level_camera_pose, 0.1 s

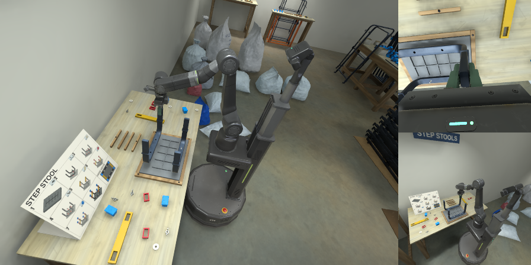R -113 806 997, 1 100 0, 13 0 99, 17. Base. Camera 1047, 11 68 72, 99 -16 0
R472701499501600500513500599017 B500500500

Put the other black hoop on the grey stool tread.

R472702499501600497513502599000
